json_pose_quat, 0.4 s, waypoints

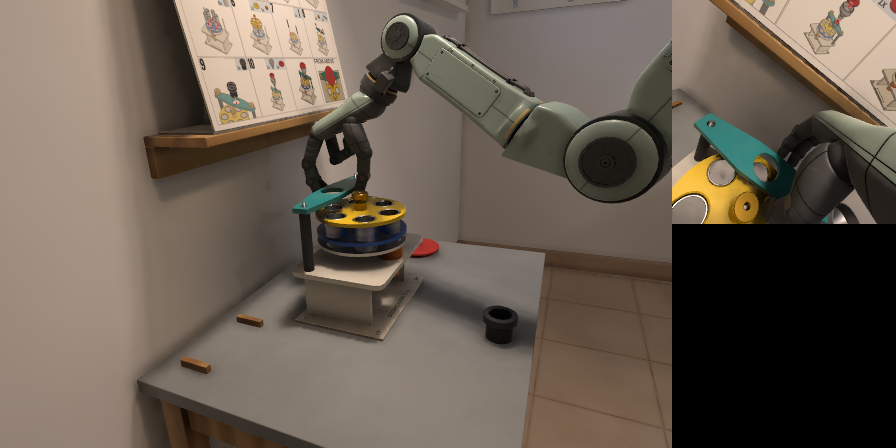R 624 -319 208, 0 2 -100, 97 -26 0, 58, tips 20 18 149, 31 96 150, 8 94 150, -13 51 67. Camera 500 439 397, 17 -93 -32, -99 -15 -6
{"arm": {"position": [0.624, -0.319, 0.208], "rotation": [0.006, -0.793, -0.610, -0.007], "gripper": 0.058, "thumb": [0.020, 0.018, 0.149], "index": [0.031, 0.096, 0.150], "middle": [0.008, 0.094, 0.150], "ring": [-0.013, 0.051, 0.067]}}

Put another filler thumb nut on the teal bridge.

{"arm": {"position": [0.623, -0.319, 0.220], "rotation": [0.006, -0.797, -0.604, -0.008], "gripper": 0.060, "thumb": [0.020, 0.017, 0.149], "index": [0.031, 0.095, 0.150], "middle": [0.008, 0.095, 0.150], "ring": [-0.013, 0.048, 0.077]}}
